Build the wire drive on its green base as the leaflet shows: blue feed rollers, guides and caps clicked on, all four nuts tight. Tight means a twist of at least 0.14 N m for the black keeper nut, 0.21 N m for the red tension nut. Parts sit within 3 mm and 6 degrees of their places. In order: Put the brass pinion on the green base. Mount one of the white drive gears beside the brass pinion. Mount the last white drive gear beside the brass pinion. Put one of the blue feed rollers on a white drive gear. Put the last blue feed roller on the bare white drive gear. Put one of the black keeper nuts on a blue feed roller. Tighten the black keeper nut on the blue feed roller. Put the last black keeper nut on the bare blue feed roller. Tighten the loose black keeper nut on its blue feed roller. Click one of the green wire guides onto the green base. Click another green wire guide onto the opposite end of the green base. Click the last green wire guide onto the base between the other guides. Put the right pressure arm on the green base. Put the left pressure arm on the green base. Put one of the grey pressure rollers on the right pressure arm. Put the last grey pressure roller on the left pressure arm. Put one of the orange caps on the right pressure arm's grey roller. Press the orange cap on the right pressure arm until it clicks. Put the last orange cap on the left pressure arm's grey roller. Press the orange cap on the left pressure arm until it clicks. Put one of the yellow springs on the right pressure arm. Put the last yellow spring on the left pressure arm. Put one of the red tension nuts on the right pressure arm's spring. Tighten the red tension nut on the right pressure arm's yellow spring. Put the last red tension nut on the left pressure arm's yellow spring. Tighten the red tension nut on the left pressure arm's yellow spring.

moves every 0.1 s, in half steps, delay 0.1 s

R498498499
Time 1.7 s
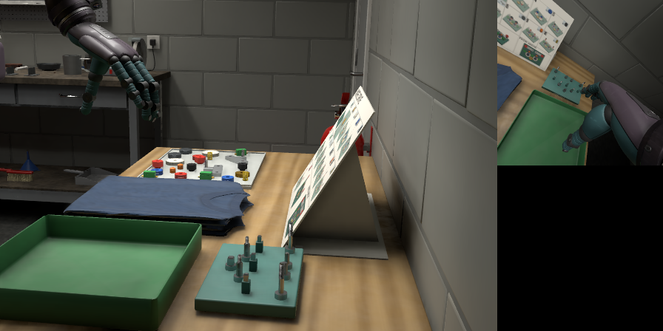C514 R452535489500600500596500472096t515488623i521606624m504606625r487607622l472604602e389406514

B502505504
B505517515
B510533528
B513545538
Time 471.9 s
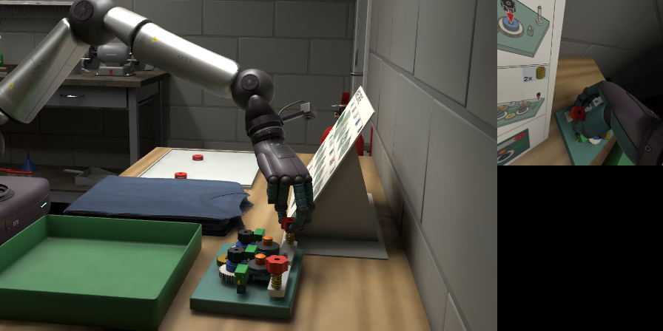C514 R522582495500600500550500414029t513525624i524569626m506570626r491541556l478541551e429500551

R496500498502390501500i500503500m500502500r499499505l501499506
R497498497501384498500m500499500
R499496497501382498500i500499500r500500502l500499504
R497494497502380496500r500500502l500500502
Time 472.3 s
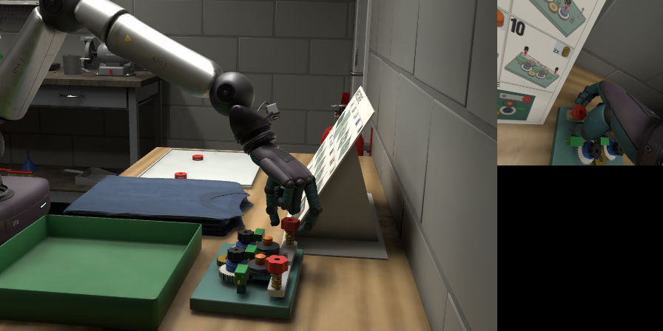C514 R522583496498600500590502456039t514520624i524574626m506574626r490540562l479539557e420494531

R499492497502380496500r500500502l500500502
R498490495503380497500r500500502
R498492495503388497500r500500502
R498496495503402497500
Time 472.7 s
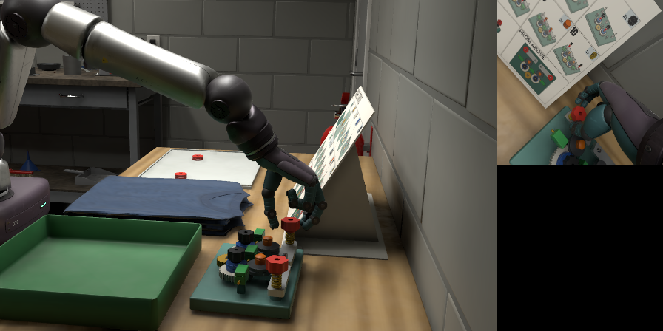C514 R522582496499600498597502524038t514520624i524573626m506574626r490540564l479539559e415502505

R497500497503432497500
R496500498503464499500
R496500500
hold
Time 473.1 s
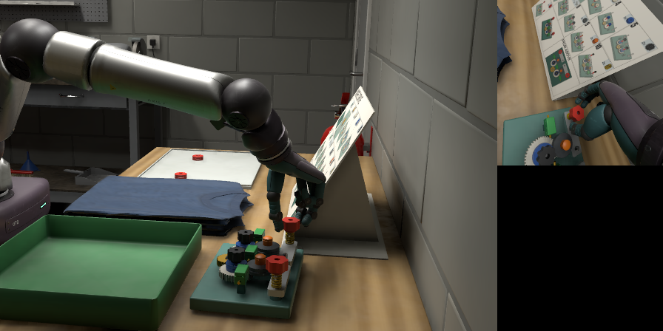C514 R522582495501600500577500564038t514520624i524573626m506574626r490540566l479539559e418514495

hold
hold
Rt501505500i500493500m500494500
hold
Rt501505500i500493500m500494500
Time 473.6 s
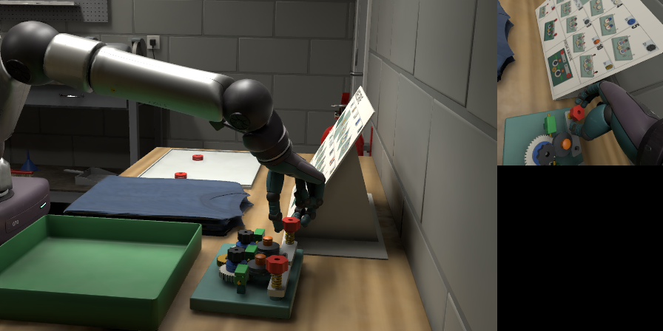C514 R522582495500600500576500565037t514521624i524572626m506573626r490540566l479539559e419514494

Rt500505500i500493500m500494500
Rt500504500i500498499m500494499
Rt500501500m500499499
Rt501507498i499493498m500496498
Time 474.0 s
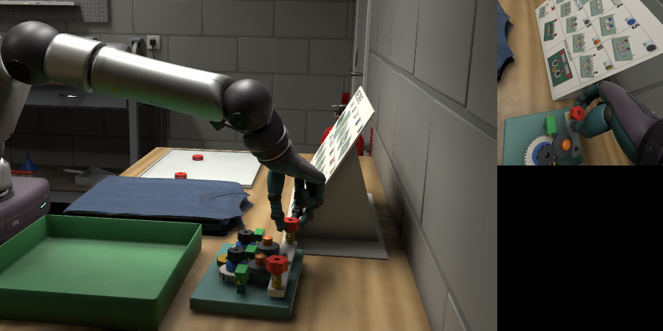C514 R522582495500600500576500565025t515526625i524566626m506566626r490540566l479539559e419514494

Rt501515496i498489498m500492497r500500497l500500497
R497498501500508500500t501517495i498488497m500491497l501500497
R497498501500526500500t501517495i498488497m500491497r500500497
R497498501500550500500r500500497l501501498
R497498501500576500500t503518495m500491497l501500498
